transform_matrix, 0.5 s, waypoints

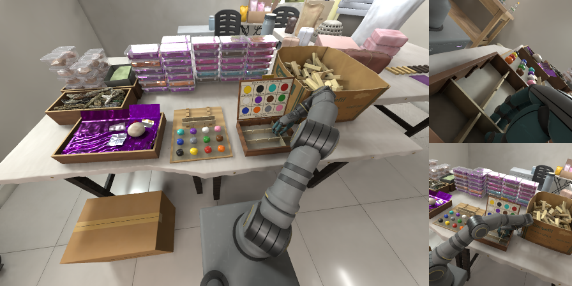R 426 -214 29, -3 13 -99, -1 99 13, 11, tips 12 27 104, 19 51 105, 5 51 105. Base. Camera 15 147 525, 62 -9 -78, -14 -99 0
matrix: -0.999 -0.007 -0.031 0.426 -0.011 0.991 0.130 -0.214 0.030 0.131 -0.991 0.029; gripper: 0.011; thumb: 0.012 0.027 0.104; index: 0.019 0.051 0.105; middle: 0.005 0.051 0.105
base: 0.000 0.000 0.000

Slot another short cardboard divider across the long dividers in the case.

matrix: -0.984 0.179 -0.008 0.430 0.177 0.976 0.126 -0.184 0.030 0.123 -0.992 0.079; gripper: 0.012; thumb: 0.013 0.027 0.104; index: 0.020 0.051 0.105
